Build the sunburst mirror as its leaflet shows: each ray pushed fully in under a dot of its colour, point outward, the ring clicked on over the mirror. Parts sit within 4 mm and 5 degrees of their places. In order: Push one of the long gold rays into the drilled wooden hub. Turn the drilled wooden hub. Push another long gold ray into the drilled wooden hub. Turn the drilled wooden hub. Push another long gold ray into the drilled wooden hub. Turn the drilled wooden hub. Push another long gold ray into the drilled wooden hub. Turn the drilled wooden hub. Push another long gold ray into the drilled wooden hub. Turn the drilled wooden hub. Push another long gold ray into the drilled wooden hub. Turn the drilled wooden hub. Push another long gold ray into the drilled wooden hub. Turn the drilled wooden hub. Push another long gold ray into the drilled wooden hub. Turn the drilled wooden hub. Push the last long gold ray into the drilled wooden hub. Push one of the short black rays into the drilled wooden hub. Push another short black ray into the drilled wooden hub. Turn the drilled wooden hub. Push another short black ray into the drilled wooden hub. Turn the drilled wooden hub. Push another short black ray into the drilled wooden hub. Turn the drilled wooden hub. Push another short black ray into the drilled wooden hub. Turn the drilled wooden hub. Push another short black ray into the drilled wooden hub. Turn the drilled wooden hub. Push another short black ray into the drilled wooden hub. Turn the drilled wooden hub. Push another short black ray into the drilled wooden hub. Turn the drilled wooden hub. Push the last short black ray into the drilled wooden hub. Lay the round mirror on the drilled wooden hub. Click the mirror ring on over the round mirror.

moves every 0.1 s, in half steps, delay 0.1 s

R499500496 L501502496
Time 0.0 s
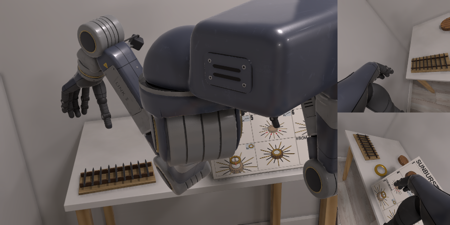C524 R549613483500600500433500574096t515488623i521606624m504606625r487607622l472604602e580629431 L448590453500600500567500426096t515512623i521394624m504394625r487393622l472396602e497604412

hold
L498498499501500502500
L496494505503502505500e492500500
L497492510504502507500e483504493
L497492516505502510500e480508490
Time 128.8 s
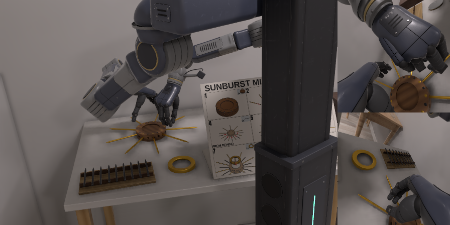C524 R488645570498600501437500422010t515534625i524559625m507560626r490542558l478540552e577576585 L467644587500600500423500436096t515526616i521381616m504381618r487384616l472387596e443595495

R500392498r500498507e502444514 L502394498t500501499r500495497l499495496e478460511
R502396498l500499505e501448510 L502400498t501499500r500497498e482458514
R502406498498500498500r500499505e499454508 L500410498e486458514
R500426498e493462505 L502428498
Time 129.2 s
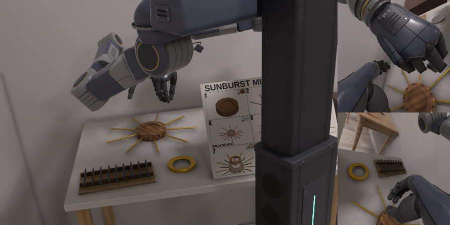C524 R488623570500600501437500422010t515534625i524559625m507560626r490540565l478539558e578564588 L467622587500600500423500436096t515526615i521380615m504379617r487379613l472384593e438586497

R500448498e494472503 L502450498
R500472498 L502472498
L500490498
hold
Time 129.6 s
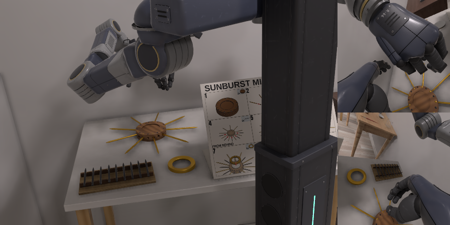C524 R488615570500600500438500422010t515534625i524559625m507560626r490540566l478539559e578560588 L467615587500600500423500436096t516526615i521380615m504379617r487379613l472384593e437583498

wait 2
B500501499
B500507491
B499517475
B499529458
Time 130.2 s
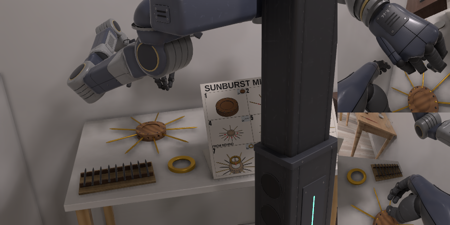C524 R490616570500600500435500424010t515534625i524559625m507560626r490540566l478539559e579560585 L469616588500600500421500439096t516526615i521380615m504379617r487379613l472384593e435583500

B499538446
B500544438
B500546435
B500544438
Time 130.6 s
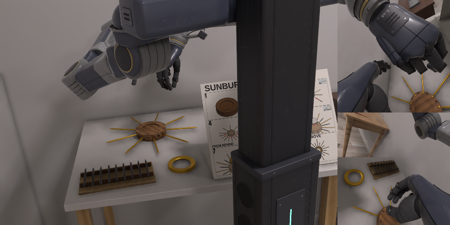C524 R492615569500600500424500435010t515534625i524559625m507560626r490540566l478539559e584560568 L474615589500600500412500452096t516526615i521380615m504379617r487379613l472384593e427583510

B500538446
B500529458
B499517474
B500506490
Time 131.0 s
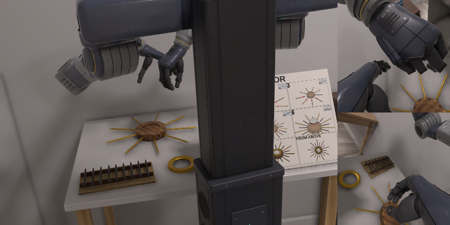C524 R494616568501600500415500447010t515534625i524559625m507560626r490540566l478539559e586560555 L480616591500600500406500466096t516526615i521380615m504379617r487379613l472384593e423583519

hold
hold
hold
hold
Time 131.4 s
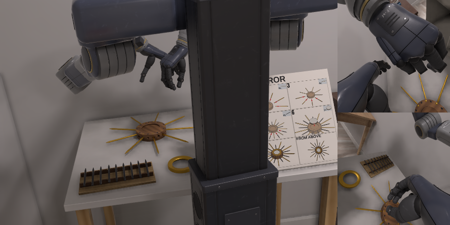C524 R496616569500600500415500448010t515534625i524559625m507560626r490540566l478539559e586560555 L482616592500600500406500466096t516526615i521380615m504379617r487379613l472384593e423583519

hold
hold
hold
hold
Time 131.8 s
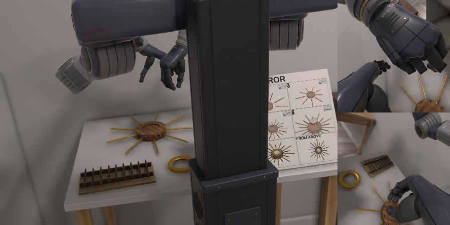C524 R495616569500600500415500448010t515534625i524559625m507560626r490540566l478539559e586560555 L481615591500600500406500466096t516526615i521380615m504379617r487379613l472384593e423583519

R502502498 L502502498
R500512498e496516501 L500512498e502512502
R500528498e496532501 L499528496e502528502
R500540498e496540501 L500540498e502538502
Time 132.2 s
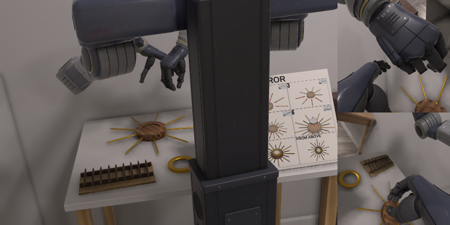C524 R495619569500600500415500448010t515534625i524559625m507560626r490540566l478539559e586564555 L481619591500600500406500466096t516526615i521380615m504379617r487379613l472384593e423586519

R500542498e498542500 L500540498e502540502
R502534498e498538500 L502532498e503536503
R501518496e498524500 L502518498e503522503
hold
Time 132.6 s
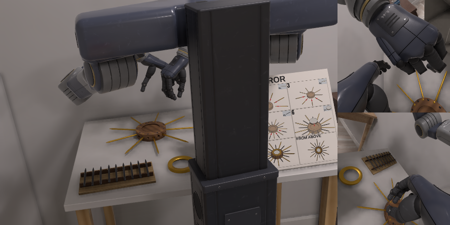C524 R495626569500600500415500448010t515534625i524559625m507560626r490540566l478539559e586571555 L481626592500600500406500466096t516526615i521380615m504379617r487379613l472384593e423594519

hold
hold
hold
hold
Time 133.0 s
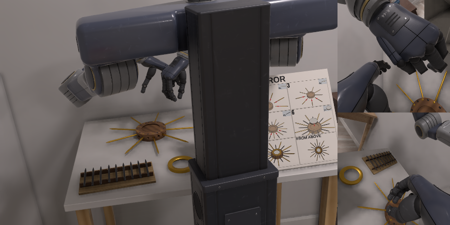C524 R495626568500600500415500448010t515534625i524559625m507560626r490540566l478539559e586571555 L481626592500600500406500466096t516526615i521380615m504379617r487379613l472384593e423594519

E510503
E534509
E568518
E598525
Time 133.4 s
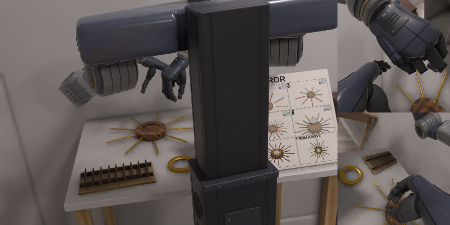C524 R495626568500600500415500448010t515534625i524559625m507560626r490540566l478539559e586571555 L481626592500600500406500466096t516526615i521380615m504379617r487379613l472384593e423594519

E616530
E616530
E599526
E567518
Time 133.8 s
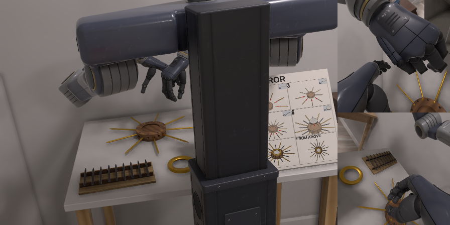C524 R495626568500600500415500448010t515534625i524559625m507560626r490540566l478539559e586571555 L481626592500600500406500466096t516526615i521380615m504379617r487379613l472384593e423594519

hold
hold
hold
hold
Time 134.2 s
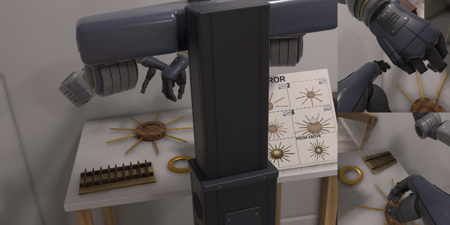C524 R495626568500600500415500448010t515534625i524559625m507560626r490540566l478539559e586571555 L481626592500600500406500466096t516526615i521380615m504379617r487379613l472384593e423594519

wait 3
Li500501501
Lt499496503i501505504m501503502r500513504l500503502
Lt501492506i502510507m502508505r500551501l501525512
Lt500488507i502513508m502512507r501572478l505562504
Lt503489505i502510505m502511506r502564454l507573474
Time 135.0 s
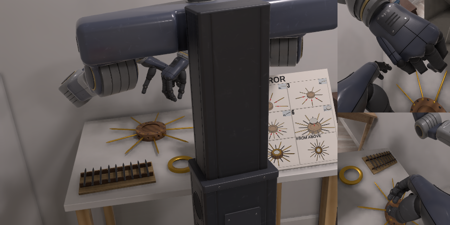C524 R495626568500600500415500448010t515534625i524559625m507560626r490540566l478539559e586571555 L481626592500600500406500466096t516517621i523390623m506388622r489441605l475428605e423594519

Lt499493503r501533458l506551457
Ll502518463
Lr501501493l500500484
Lm500501501l500499494
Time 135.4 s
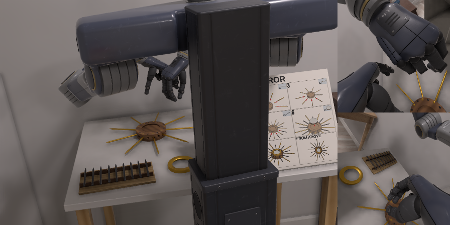C524 R495626568500600500415500448010t515534625i524559625m507560626r490540566l478539559e586571555 L481626592500600500406500466096t515513623i524394624m507393625r490460570l478461562e423594519

Lr501500498
Rt500496501i500507501m500502500 Lr501500498
Rt499477502i501528501m500516501r499501506l501500502 Lr500500498
Rt499453497i501546495m499542497r497515535l500502522 Lr500500497
Rt500440486i500556486m498559488r496552548l496529544
